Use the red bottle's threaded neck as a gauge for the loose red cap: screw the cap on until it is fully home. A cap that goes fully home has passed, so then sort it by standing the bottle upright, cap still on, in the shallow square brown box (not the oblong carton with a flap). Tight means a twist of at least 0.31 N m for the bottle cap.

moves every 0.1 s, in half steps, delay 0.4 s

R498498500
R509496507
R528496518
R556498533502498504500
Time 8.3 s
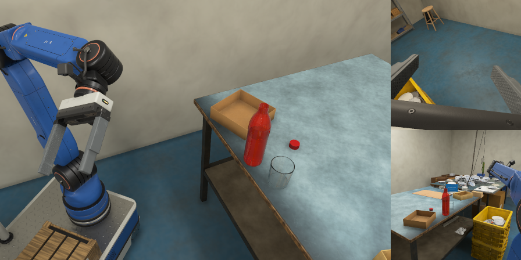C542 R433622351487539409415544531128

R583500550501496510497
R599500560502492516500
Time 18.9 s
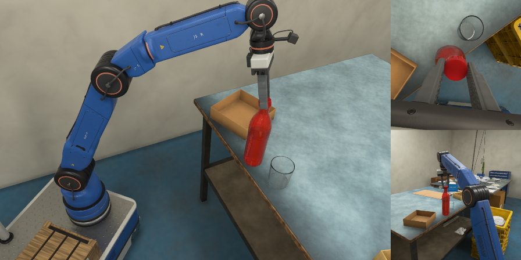C542 R557645442516597484468490406038

R498498500
hold
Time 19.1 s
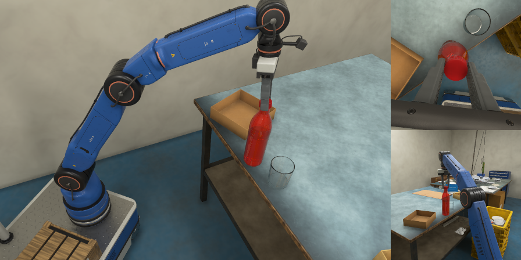C542 R557646442507600496469498405038

hold
R496506500500500502500
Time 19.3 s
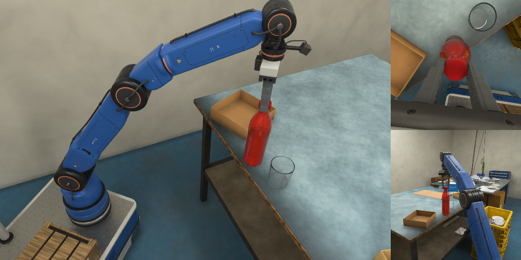C542 R557647442504600499469500405038

R494514501502504504500
R496510502502532504500
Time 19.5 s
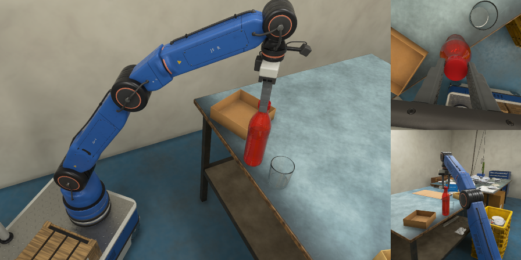C542 R557647442504600499469501405038

R498502498502564502500
R498502498502590500500
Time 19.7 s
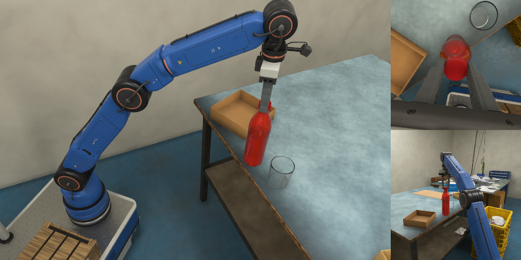C542 R557647442504600499469501405038

R496502498502606500500
R496502500502612500500
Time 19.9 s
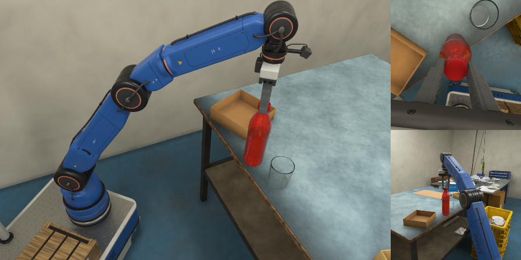C542 R556649442502600500466501406038

R498502500502614500500
R498502500502614500500
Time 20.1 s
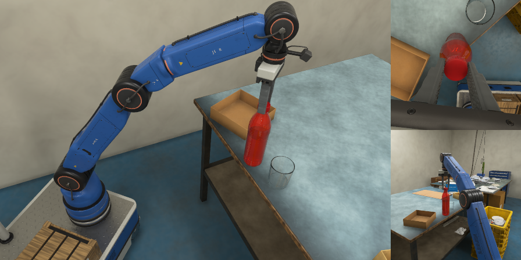C542 R557649442502600500449501414038

R498502500502614500500
R498502500502614500500
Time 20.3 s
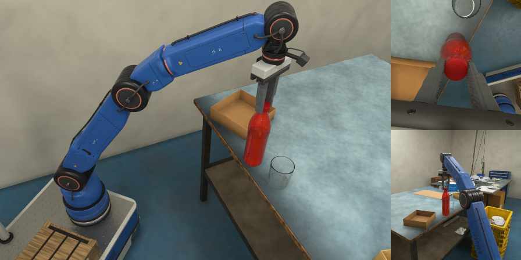C542 R556649442502600500415501447038

R498502500502614500500
R498500500502614498500
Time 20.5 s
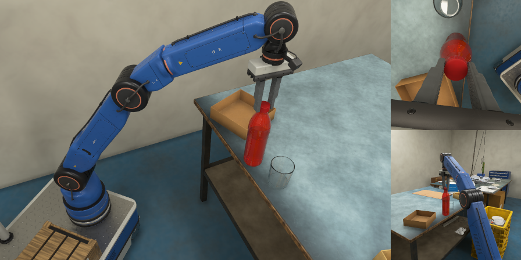C542 R556649442502600499401501485038

R498500500502614498500
R498500500502612498500
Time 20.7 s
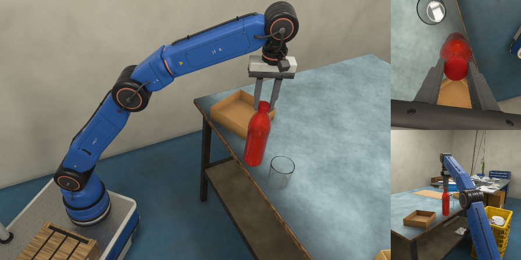C542 R556649442501600499401501516038

R498500498502612498500
R498500498502614498500
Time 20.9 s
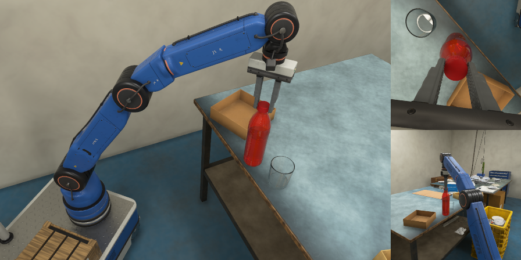C542 R556649442501600499416501553038

R498500500502614498500
R498500500500614498500
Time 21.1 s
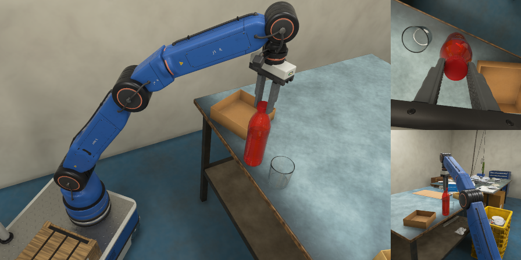C542 R556649442501600499452501588038

R498500500500614498500
R498500498502614498500
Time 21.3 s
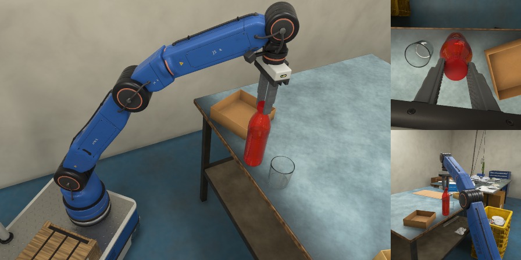C542 R556649442501600500480501598038

R500500498502614498500
R500500500500614500500
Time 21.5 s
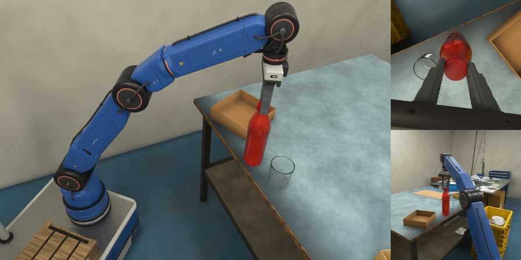C542 R556649442501600500521500598038

R498500500500614500500
R498500500500614498500
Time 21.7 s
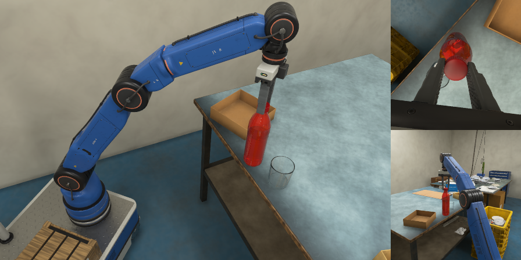C542 R556649442501600500566500575038

R498500498500614498500
R498498500500612498500
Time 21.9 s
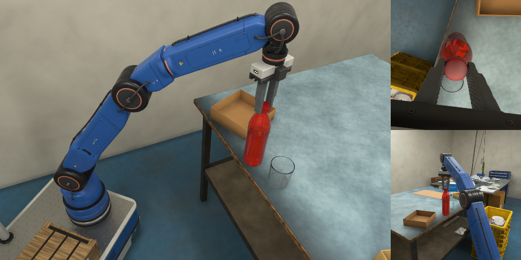C542 R556649442501600500586499552038

R498498498500612498500
R498498500500614498500
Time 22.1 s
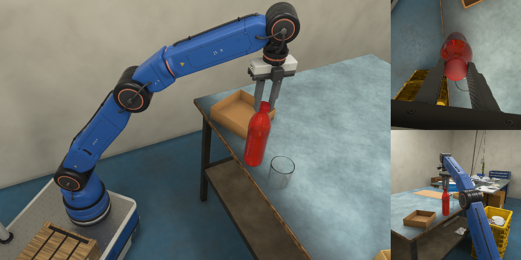C542 R556649442500600500599500513038

R498498498500612498500
R498498498500602498500
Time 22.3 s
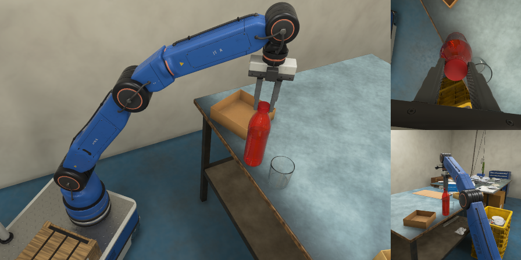C542 R556649442500600500596499473038

R498498498500584498511
R498498500500550500500
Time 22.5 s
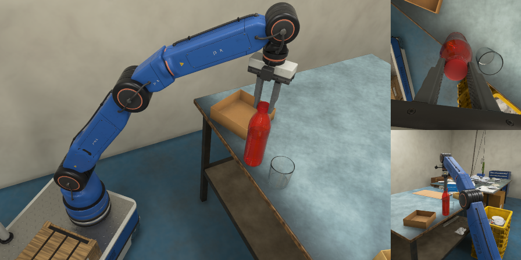C542 R556649442501600500578499438038

hold
R498498500498504498500
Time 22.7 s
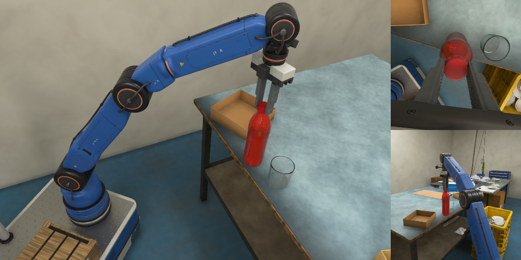C542 R556650442501600500547500412038

hold
hold
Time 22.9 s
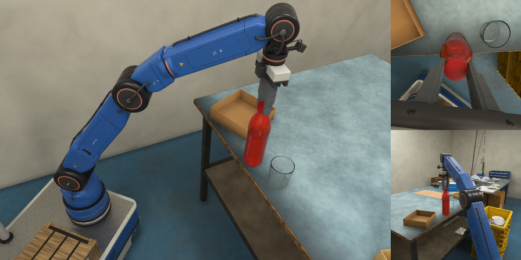C542 R556650442501600500513500401038

R498494498500496500500
R498478498498478496500
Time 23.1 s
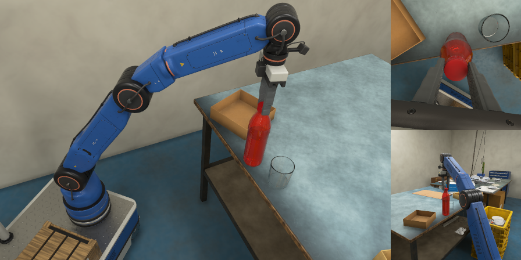C542 R557650442500600500510500400049

R496462498499454492500
R496460500497424492500
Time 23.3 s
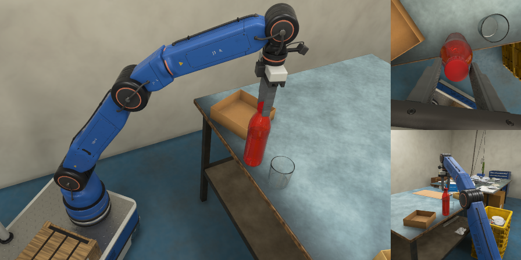C542 R556650443501600500509500400049

R498474500495400493473
R498488500494390497500
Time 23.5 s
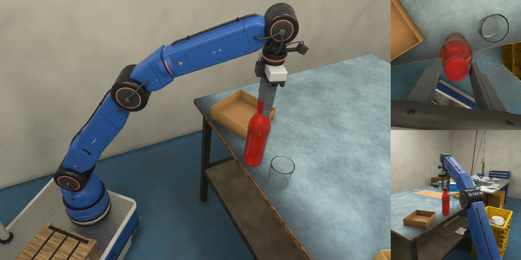C542 R556650442501600500510499400049

R496492498494390499500
R498498498492390501500
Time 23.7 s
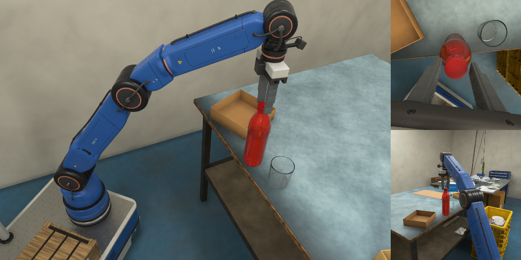C542 R556646442504600499525498403049

R496498500492390501500
R496498500494402501500
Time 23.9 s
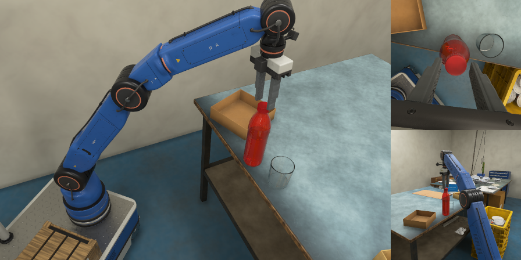C542 R556644443507600499565495424049

R496500498496422502500
R498506498498454504500
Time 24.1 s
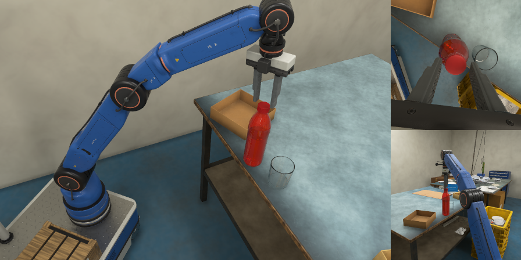C542 R556643442507600499584494447041

R498510500500482504500
R500514500502496504500
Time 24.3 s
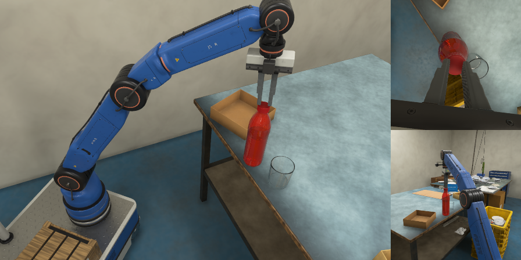C542 R556644443507600499598493484022

R500520498502500504500
R502522498
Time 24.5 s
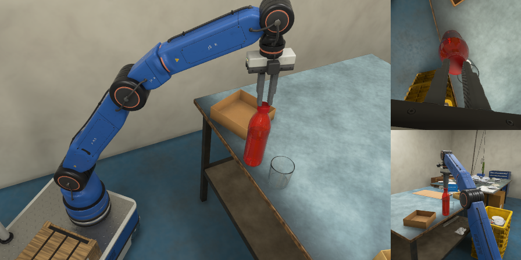C542 R556644442507600499599493514022

hold
hold
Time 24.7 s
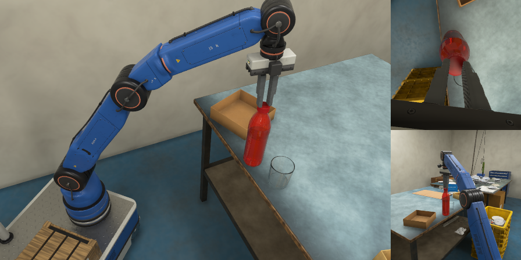C542 R556645442505600499597495522022

R508524497500516498500
R510526497500530496500
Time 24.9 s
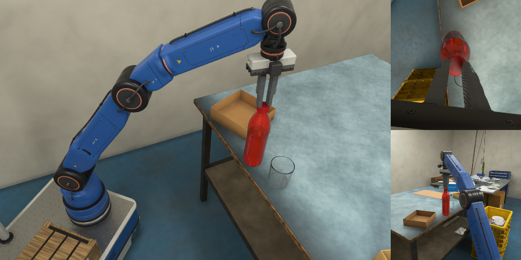C542 R556645442504600500597496522021

R510528497500542496500
R508528499502548498500
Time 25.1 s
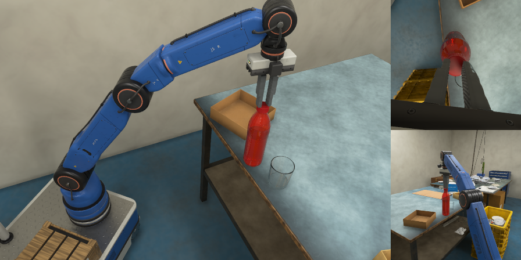C542 R556645442503600500597497522021

R508528499502552498500
R508528499502552498500
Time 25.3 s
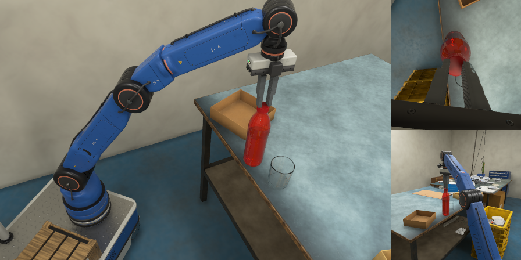C542 R556645442504600500599496516021

R508526499502554498500
R508526499502554498500
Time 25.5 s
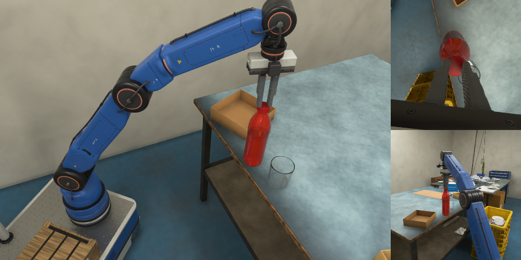C542 R556645442505600499600495501022

R508526499502554498500
R508526497502554496500
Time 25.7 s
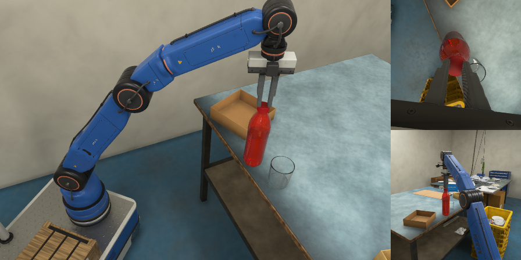C542 R556645442504600500599496488022

R510526497500554496500
R508528497500554498500
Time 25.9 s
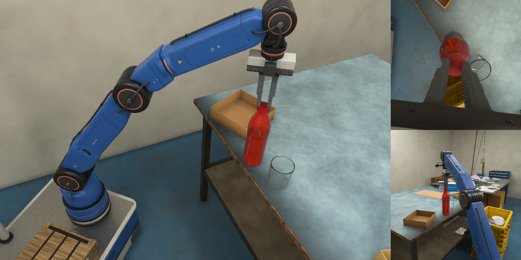C542 R556645442504600500595496470022

R508528499500554498500
R510528497500554498500
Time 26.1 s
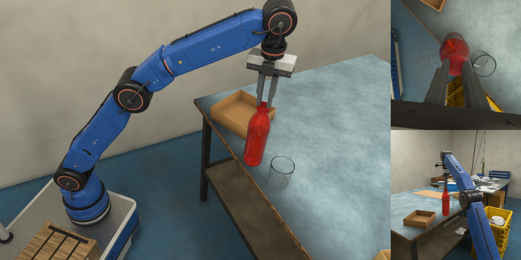C542 R556645442504600500589497454022

R508526497502554498500
R508526497502554498500
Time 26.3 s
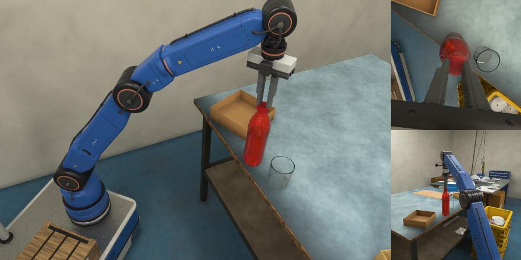C542 R556645442504600500579497439022

R506526497500554498500
R508526499500554498500
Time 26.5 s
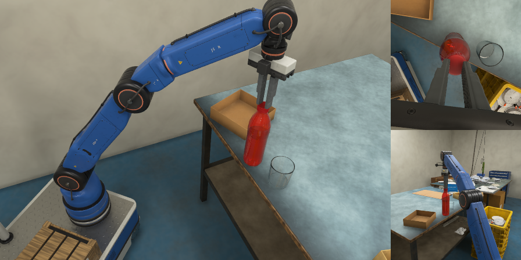C542 R556645442504600500563497423022

R508528499502548498500
R508528499502540498500
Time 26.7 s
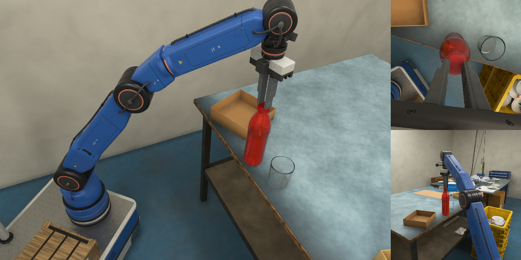C542 R556645442504600500552498415022

R506526499500526498500
hold
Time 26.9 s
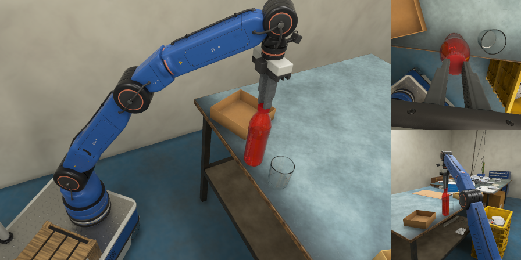C542 R556645442504600499532498405022

hold
R502506498500504496500
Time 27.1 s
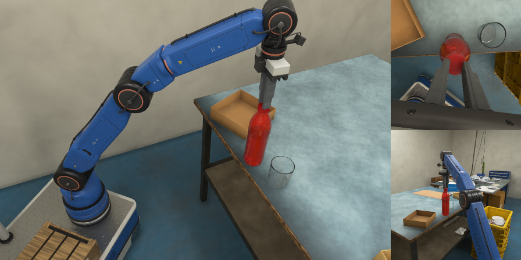C542 R556645442504600500521499402022

R498488498499504492538
R498484498502502484500
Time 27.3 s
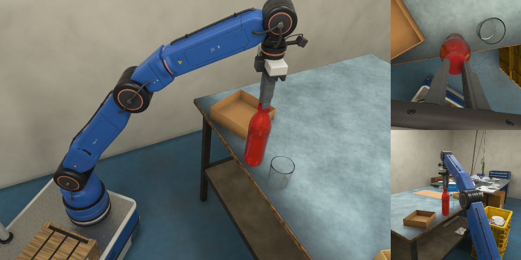C542 R556645442504600500511499401022

R496482500507498475500
R498484498509496463500
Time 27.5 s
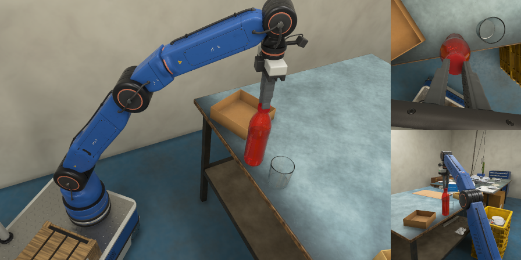C542 R556645442504600500511499401022

R500488500508496455500
R500490502506496448500
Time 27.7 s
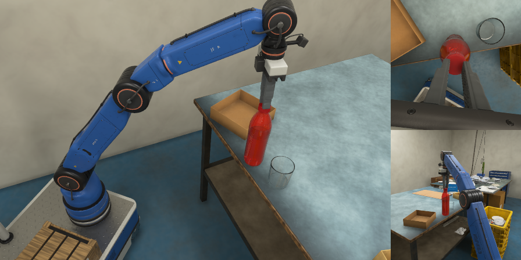C542 R557645442506600500510499401022

R502492500507496446500
R500496498506496448500
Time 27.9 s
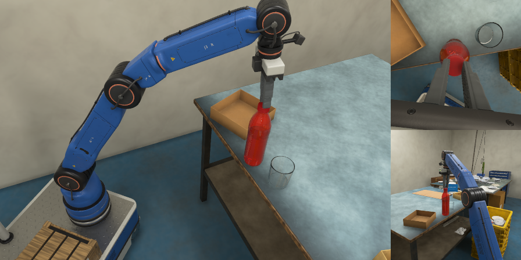C542 R557644442513599502511500401033

R500512498505498462500
R498526498503500476500
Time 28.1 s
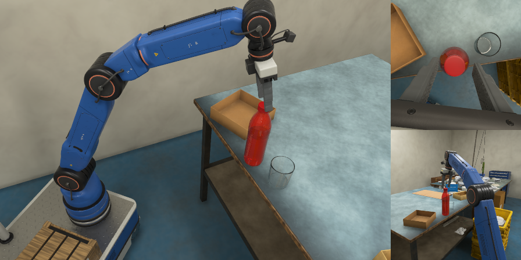C542 R557643442528596505513501401060

R500530498
R498524498500500496460
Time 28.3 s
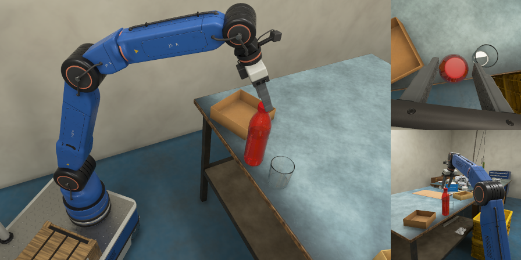C542 R558643443545589508515501401060

R498510500500500500460
R496500500500500500460
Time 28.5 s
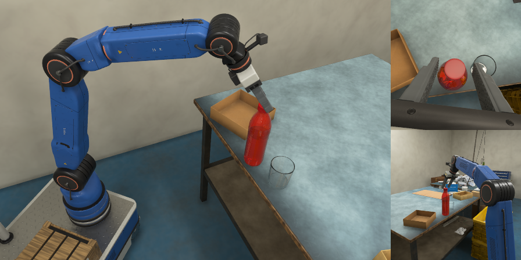C542 R558645443559580510517500401060

hold
R496496498500500500460
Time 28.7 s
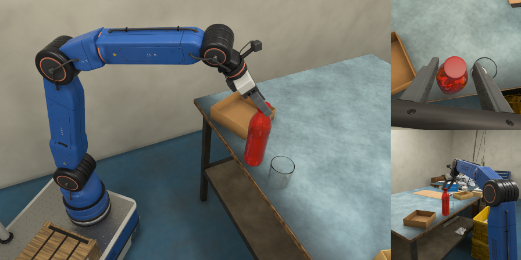C542 R558648443561579510516500401060

R498496498500500500490
R498496498500500500490
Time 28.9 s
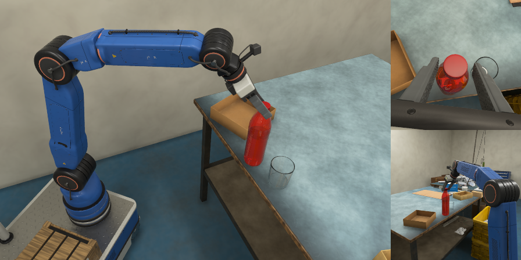C542 R558650443561579510517500401060

R498496500500500500490
hold
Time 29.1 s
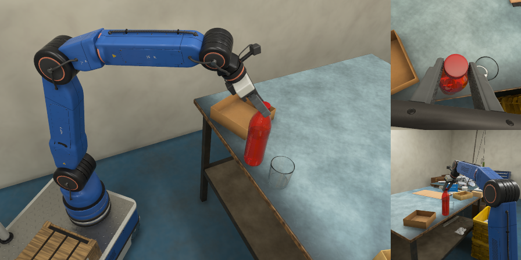C542 R558650443561579510517500401038

hold
hold
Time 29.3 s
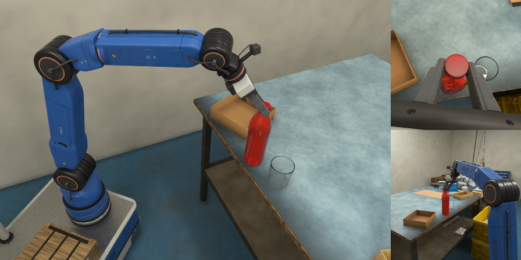C542 R558650443561579510517500401038

hold
R496478498
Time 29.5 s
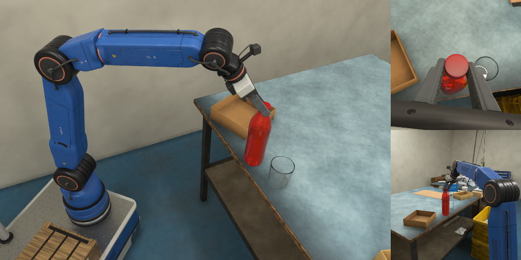C542 R558650443561579510517500401038

R496458500
R497426508500498498500
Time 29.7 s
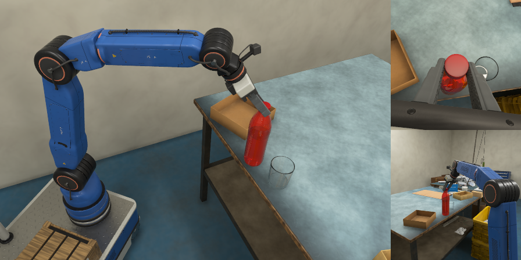C542 R558650443561579510517500401038

R493404521500496498500
R492404549500492498500
